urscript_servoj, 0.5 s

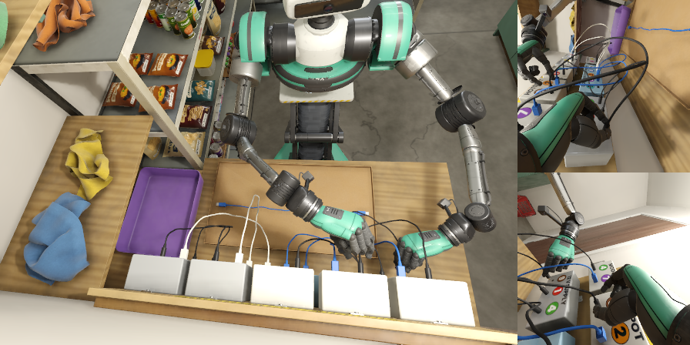R joints 74 9 -40 69 74 -48 -61, 672 82 381, 67 36 -65, -2 88 47, 16, tips 15 25 125, 15 69 125, 7 43 74, -10 40 66, -22 39 60. L joints 64 44 -48 64 114 -57 -107, 673 232 206, 66 -21 -72, 7 97 -22, 1, tips 13 -35 124, 16 -57 126, 6 -44 66, -10 -42 59, -22 -40 54. Torso joints 297. Base. Camera 770 -41 1034, -40 -16 -90, -9 99 -14
servoj([1.2876, 0.1581, -0.6962, 1.1968, 1.2920, -0.8425, -1.0607]) # right
rq_move(213) # right
set_thumb([0.015, 0.025, 0.125]) # right
set_index([0.015, 0.069, 0.125]) # right
set_middle([0.007, 0.043, 0.074]) # right
set_ring([-0.010, 0.040, 0.066]) # right
set_little([-0.022, 0.039, 0.060]) # right
servoj([1.1225, 0.7687, -0.8368, 1.1175, 1.9862, -0.9917, -1.8716]) # left
rq_move(253) # left
set_thumb([0.013, -0.035, 0.124]) # left
set_index([0.016, -0.057, 0.126]) # left
set_middle([0.006, -0.044, 0.066]) # left
set_ring([-0.010, -0.042, 0.059]) # left
set_little([-0.022, -0.040, 0.054]) # left
set_torso([0.297])
set_base([0.000, 0.000, 0.0000])

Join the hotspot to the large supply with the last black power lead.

set_thumb([0.016, 0.026, 0.125]) # right
set_middle([0.007, 0.043, 0.073]) # right
set_little([-0.021, 0.039, 0.059]) # right
servoj([1.1207, 0.7723, -0.8364, 1.1294, 1.9758, -0.9698, -1.8540]) # left
rq_move(255) # left
set_thumb([0.014, -0.042, 0.123]) # left
set_index([0.017, -0.051, 0.124]) # left
set_little([-0.021, -0.040, 0.054]) # left
set_base([0.000, 0.000, -0.0001])
